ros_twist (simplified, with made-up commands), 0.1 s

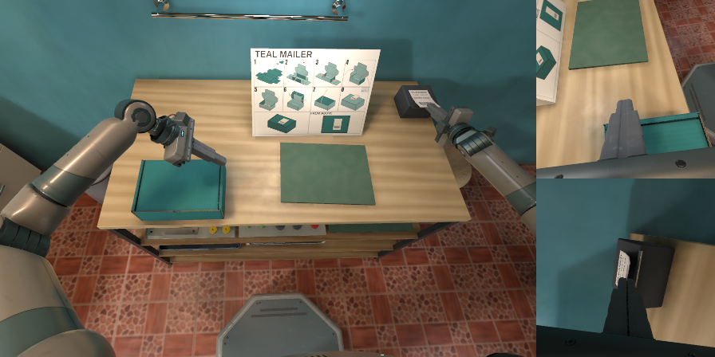R 842 -550 103, 93 -1 -38, -38 0 -93, 0. L 595 199 154, 0 -64 -77, -100 0 0, 0. Base. Camera 191 106 830, 45 -6 -89, -4 -100 4

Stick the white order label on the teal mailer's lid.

right_twist: {linear: {x: -0.063, y: 0.007, z: 0.142}, angular: {x: 0.00, y: 0.00, z: 0.00}}
right_gripper: {position: 0.000}
left_twist: {linear: {x: 0.000, y: 0.000, z: 0.000}, angular: {x: 0.00, y: 0.00, z: 0.00}}
left_gripper: {position: 0.000}
cmd_vel: {linear: {x: 0.000, y: 0.000}, angular: {z: 0.00}}
